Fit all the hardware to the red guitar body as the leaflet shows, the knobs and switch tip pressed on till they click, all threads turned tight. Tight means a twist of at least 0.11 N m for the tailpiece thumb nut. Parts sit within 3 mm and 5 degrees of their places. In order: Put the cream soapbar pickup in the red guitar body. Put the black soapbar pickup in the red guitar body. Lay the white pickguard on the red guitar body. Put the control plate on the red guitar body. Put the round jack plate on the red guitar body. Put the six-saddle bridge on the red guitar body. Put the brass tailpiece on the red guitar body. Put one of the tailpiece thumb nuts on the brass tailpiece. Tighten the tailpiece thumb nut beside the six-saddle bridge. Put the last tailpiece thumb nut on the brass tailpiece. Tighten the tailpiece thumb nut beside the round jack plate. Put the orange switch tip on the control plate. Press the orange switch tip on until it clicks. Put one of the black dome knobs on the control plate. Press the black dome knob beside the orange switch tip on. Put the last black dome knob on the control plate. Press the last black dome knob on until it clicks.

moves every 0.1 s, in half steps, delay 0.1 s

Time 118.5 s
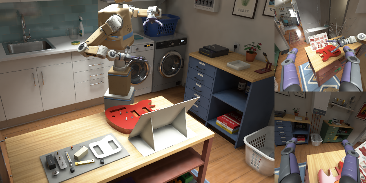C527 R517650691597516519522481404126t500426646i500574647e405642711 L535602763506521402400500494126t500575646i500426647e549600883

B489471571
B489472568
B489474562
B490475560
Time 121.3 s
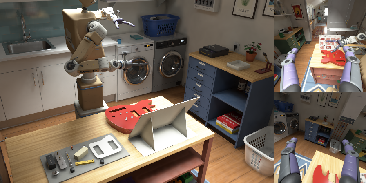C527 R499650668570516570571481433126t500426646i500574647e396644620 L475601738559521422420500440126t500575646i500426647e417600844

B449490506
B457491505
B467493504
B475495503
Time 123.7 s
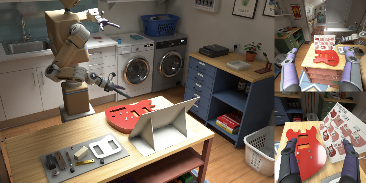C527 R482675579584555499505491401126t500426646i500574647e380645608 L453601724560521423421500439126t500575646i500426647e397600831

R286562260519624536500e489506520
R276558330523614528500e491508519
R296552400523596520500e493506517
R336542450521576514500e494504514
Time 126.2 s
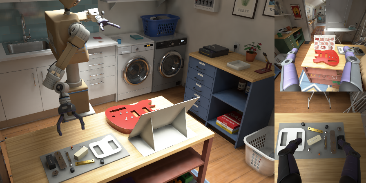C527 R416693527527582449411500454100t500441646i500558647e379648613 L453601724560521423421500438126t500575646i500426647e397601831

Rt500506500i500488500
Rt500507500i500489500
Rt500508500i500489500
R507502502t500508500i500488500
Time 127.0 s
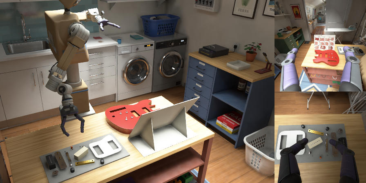C527 R423696523525581446410499457057t500459646i500533647e384650611 L453601724560521423421500438126t500575646i500426647e397601831

R570532470493514504500t500503500i500493499e561526494
R575534477496518507500t500513497i500478494e569524492
R578536487501520510500t500504499i500495499e577520491
R573532499506522513500t500502500i500505501e581514492
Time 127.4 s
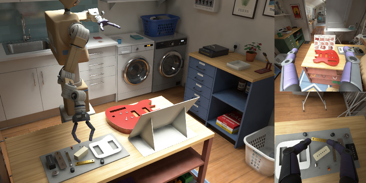C527 R436702517516580443406495466035t500469645i500521644e396655610 L454601724560521423421500438126t500575646i500426647e397601831

R556528506512530511500i500512503e581508490
R521520508518544505500e573500486
R480514510523558499500e559492482
R446510515527572494500e545486478
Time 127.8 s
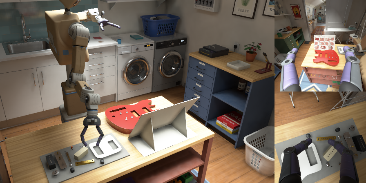C527 R443708517499587451401493490045t500468646i500530647e413656608 L454601724560521423421500439126t500575646i500426647e397601831

R430510524530580489500e532482474
R437510532529576485500e521482473
R454508533523562485500e514484477
R471506530517546488500
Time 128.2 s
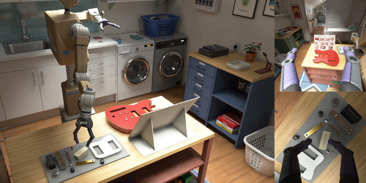C527 R429710522488596474409500541046t500468646i500531647e421654604 L453601724560521423421500439126t500575646i500426647e397601831

R487504521511526495500
hold
hold
hold
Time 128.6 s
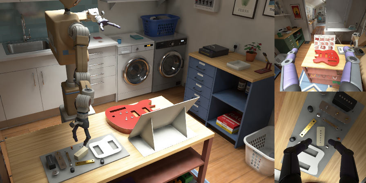C527 R427711525489598483417500556046t500468646i500531647e422653602 L454601724560521423421500438126t500575646i500426647e397601831

hold
hold
R499498502
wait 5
R499520504
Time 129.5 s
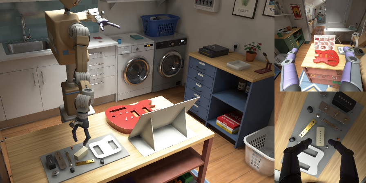C527 R427711525489598483417500556046t500468646i500531647e422652602 L454601724560521423421500439126t500575646i500426647e397601831

R500538506
R502544506
R502546506
R501544504
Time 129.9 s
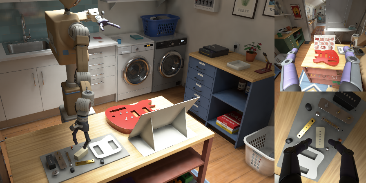C527 R426717525488598483417500556046t500468646i500531647e424652602 L454601724560521423421500439126t500575646i500426647e397601831

R501538504
R501534504
R501528504
R501516504
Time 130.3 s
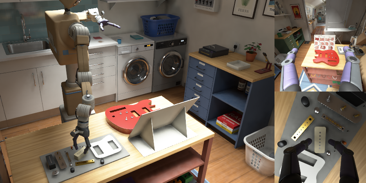C527 R426726526488598483417500556046t500468646i500531647e426651601 L454601724560521423421500439126t500575646i500426647e397601831

hold
hold
hold
Rt500511500i500489500
Rt500503500i500494499
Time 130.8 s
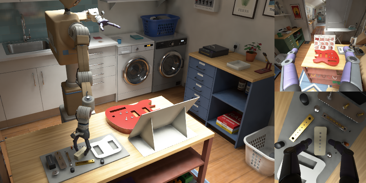C527 R426728525489598483417500556046t500468646i500531647e427651600 L454601724560521423421500438126t500575646i500426647e397601831

Rt500503500i500496500
Rt500505500i500495500
Rt500505500
Rt500505500i500496500
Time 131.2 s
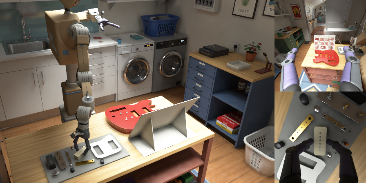C527 R426728525489598483417500556032t500475646i500524647e427651600 L454601724560521423421500438126t500575646i500426647e397601831

Rt500504499i500493498
Rt500510496i500484494
Rt500515494i500476490
hold
Rt500515495i500477491
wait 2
R501490504
R501480504
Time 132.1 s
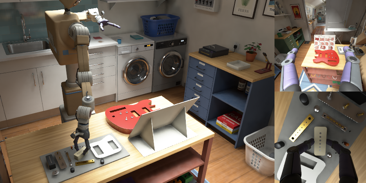C527 R426728526489598483417500556028t500477646i500522646e427651600 L454601724560521423421500439126t500575646i500426647e397601831

R499464504
R499454504
R501468504
hold
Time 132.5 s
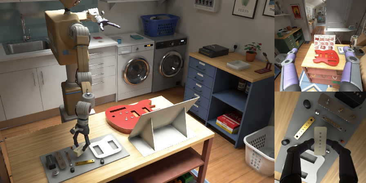C527 R426721526489598482417500556028t500477646i500522646e425652602 L454601724560521423421500438126t500575646i500426647e397601831

hold
hold
hold
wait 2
R508476512500496500500
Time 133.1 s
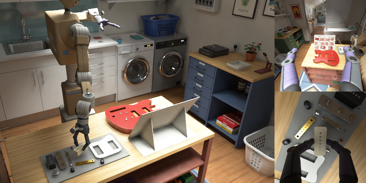C527 R426720525489598483417500556028t500477646i500522646e425652602 L453601724560521423421500439126t500575646i500426647e397601831

R518454526500492500500
R539452551500484500500
R561466577501474502500
R578482597501468502500
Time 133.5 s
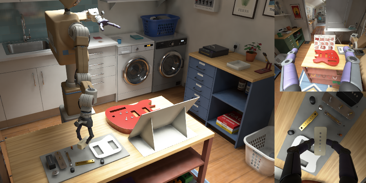C527 R432712533490598481412500548028t500477646i500522646e422656607 L453601724560521423421500438126t500575646i500426647e397601831

R587492605500466500500
R589498605500466500500
R592500608502464499500
R592500610502466499500e485514540
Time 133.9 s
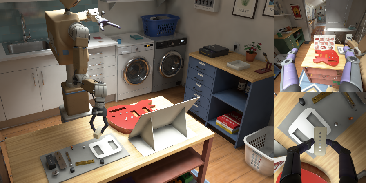C527 R451711554494597478403500524028t500477646i500522646e416661618 L454601724560521423421500439126t500575646i500426647e397601831

R589500607502468499500
R589500607501468498500
R594500609501468498500
R594498609502470499500
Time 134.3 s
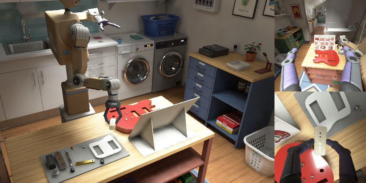C527 R469711577499597477400499501028t500477646i500522646e415663622 L454601724560521423421500438126t500575646i500426647e397600831

R594500607504470499500
R595500611504470499500
R593500612504472499500
R593500612501472498500
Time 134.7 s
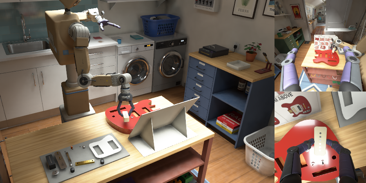C527 R491710601504598478403499477028t500477646i500522646e426663622 L454601724560521423421500438126t500575646i500426647e397600831

R594502609501474498500
R594502609504474499500
R590502608504476499500
R583504600502478499500
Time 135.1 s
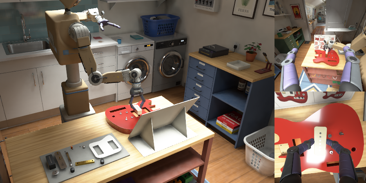C527 R511711624508598480409499460028t500477646i500522646e443660630 L454601724560521423421500438126t500575646i500426647e397600831

R571506583502482499500
R558512566504486499500
R542518550502490499500
R525514528501494498500
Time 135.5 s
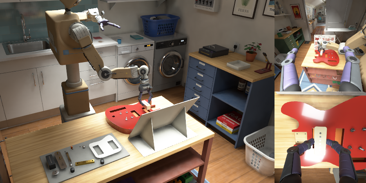C527 R523713638510598482413499450028t500477646i500522646e453656640 L453601724560521423421500438126t500575646i500426647e397600831

hold
hold
hold
hold
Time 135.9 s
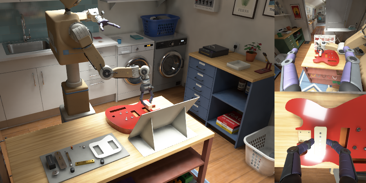C527 R523713639511598482414500449028t500477646i500522646e454656640 L453601724560521423421500439126t500575646i500426647e397600831

hold
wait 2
R500514500500500494500
R498524499503500489500
R496528499502500485500
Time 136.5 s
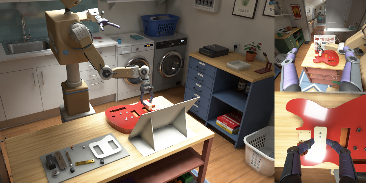C527 R523715639514597483414503449028t500477646i500522646e451658640 L454601724560521423421500439126t500575646i500426647e397600831

R496526499502502485500
R498522501
R501518502
R501512502
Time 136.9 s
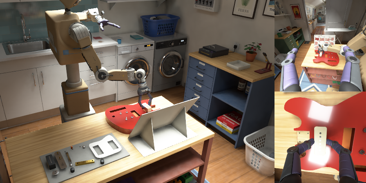C527 R522718638522596484414511450028t500477646i500522646e446660641 L453601724560521423421500439126t500575646i500426647e397600831

R499508502
R501506504498500507500
R507508504498500515500
R509510503497500518500
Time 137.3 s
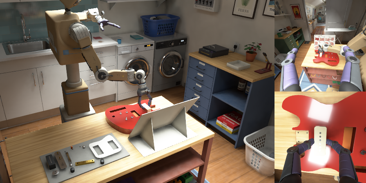C527 R522720639520597483414509450028t500477646i500522646e447660641 L453601724560521423421500439126t500575646i500426647e397600831

R509510501498500515500
R509508501
R506506500
hold
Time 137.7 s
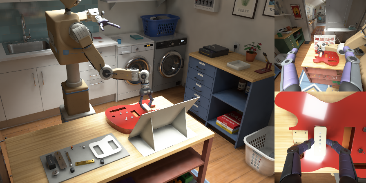C527 R523721639510598483413500450028t500477646i500522646e453657643 L454601724560521423421500438126t500575646i500426647e397600831

hold
R505504503498500501500
hold
hold
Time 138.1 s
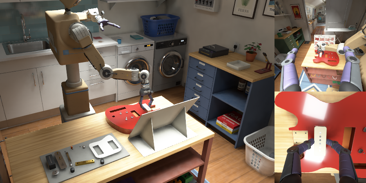C527 R523721639510598482413500450028t500477646i500522646e454657643 L453601724560521423421500439126t500575646i500426647e397600831

hold
hold
R504506501
R506510498
hold
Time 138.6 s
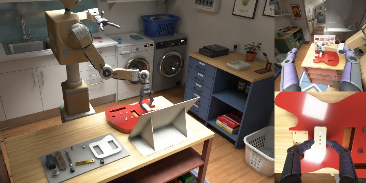C527 R523721639510598482413500450028t500477646i500522646e454656643 L453601724560521423421500439126t500575646i500426647e397600831

R506506500
hold
hold
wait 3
R505492503
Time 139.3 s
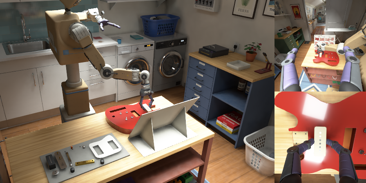C527 R523722638510598482413500450028t500477646i500522646e454656643 L453601724560521423421500439126t500575646i500426647e397600831

R505482503
R504486501
hold
hold
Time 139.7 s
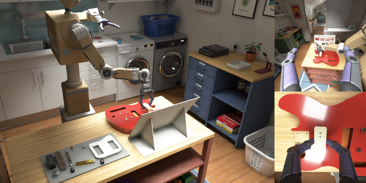C527 R523719638510598482413500450028t500477646i500522646e454656642 L453601724560521423421500439126t500575646i500426647e397600831

hold
R503504503
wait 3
R507504504498500513500
R510504505494498523500
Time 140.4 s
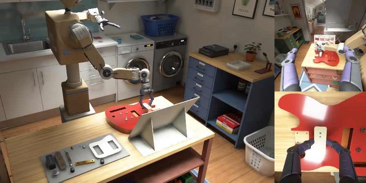C527 R523719638510598482413500450028t500477646i500522646e454656642 L453601724560521423421500439126t500575646i500426647e397600831

R510508505495500518500
R507512502498500507500
R508510500
R508508500499500498500
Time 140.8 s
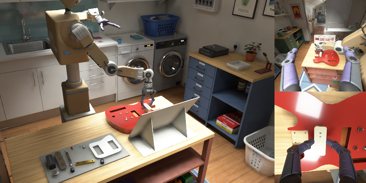C527 R524720639499598479414488450028t500477646i500522646e461651645 L454602724560521423421500438126t500575646i500426647e397600831

R506508500501500491500
R500510500502500485500
R498510501501500483500
R500510500502500487500
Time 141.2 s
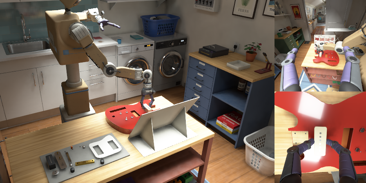C527 R523721639506598480414495450028t500477646i500522646e456655643 L453601724560521423421500439126t500575646i500426647e397600831

R501510502
hold
hold
R502504501
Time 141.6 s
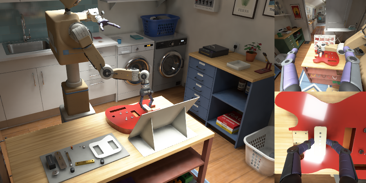C527 R523722639510598481414499449028t500477646i500522646e454656643 L453601724560521423421500439126t500575646i500426647e397600831

hold
hold
R504508501
R504512501
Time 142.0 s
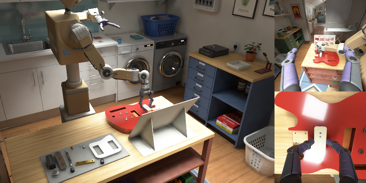C527 R523722639510598481414499449028t500477646i500522646e454656643 L453601724560521423421500439126t500575646i500426647e397600831

R505514503e481510487
R505514503
hold
R502506501
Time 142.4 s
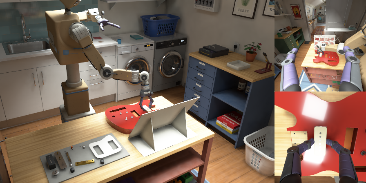C527 R523724639510598481414499449028t500477646i500522646e454657643 L453601724560521423421500438126t500575646i500426647e397600831

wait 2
Rt500508498i500488497
Rt500500501i500499500
Rt500498500i500502500
Rt500496500i500504500
R505508503t500493500i500507500
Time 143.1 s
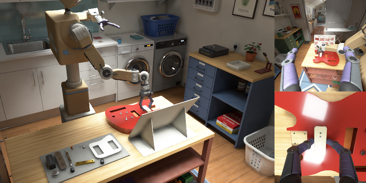C527 R523724639510598481414499449031t500476646i500524647e454657643 L453601724560521423421500439126t500575646i500426647e397600831

Rt500492500i500508500
Rt500492500i500508500
Rt500494500i500506500
Rt500496500i500505500
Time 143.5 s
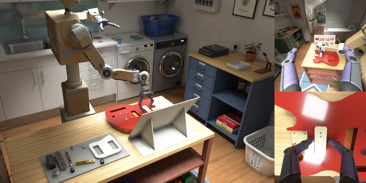C527 R523724639510598481414499449045t500468646i500530646e454657643 L453601724560521423421500439126t500575646i500426647e397600831

Ri500502500
Rt500506500i500491499
Rt500513498i500482496
Rt500517496i500476493
Rt500498501i500505502
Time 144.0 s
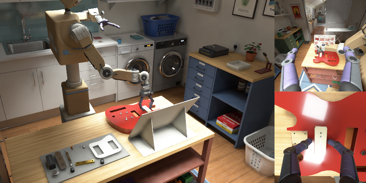C527 R523724639510598481414499449037t500471645i500525645e454657643 L453601724560521423421500439126t500575646i500426647e397600831

Rt500493502i500510503
Rt500492502i500511503
Rt500493501i500509501
Ri500507501
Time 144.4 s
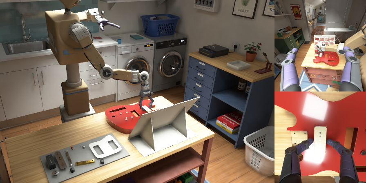C527 R523724639510598481414499449041t500470646i500528646e454657643 L453601724560521423421500439126t500575646i500426647e397600831

R504504501t500497501i500506501
hold
Rt500500501
Rt500502500i500501500
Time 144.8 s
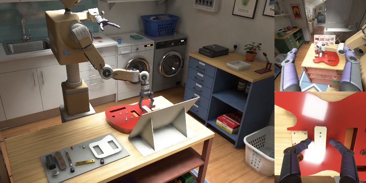C527 R523724639510598481414499449051t500467647i500534647e454656643 L453601724560521423421500439126t500575646i500426647e397600831

Rt500503499
Ri500497499
Rt500502499i500496499
Ri500496499
hold
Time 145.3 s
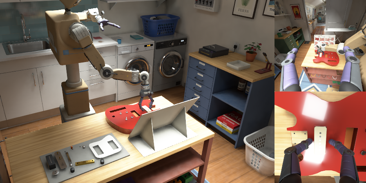C527 R523724639510598481414499449045t500469646i500532647e454657643 L453601724560521423421500439126t500575646i500426647e397600831

Ri500499500
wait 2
R503490503t500499500i500501500
R502472501
R497460490498500499500
